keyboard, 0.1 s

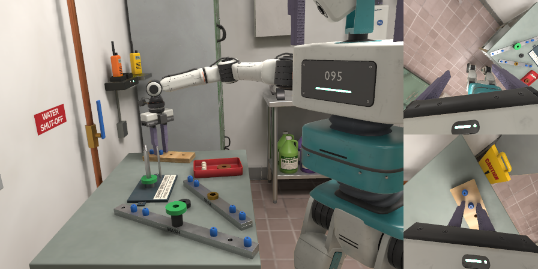R -195 424 1295, 0 100 1, 74 -1 67, 34. L 197 4 477, 0 100 1, -73 -1 69, 128. Base. Camera 459, -2 27 96, 100 6 0

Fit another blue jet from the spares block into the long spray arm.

R> x34
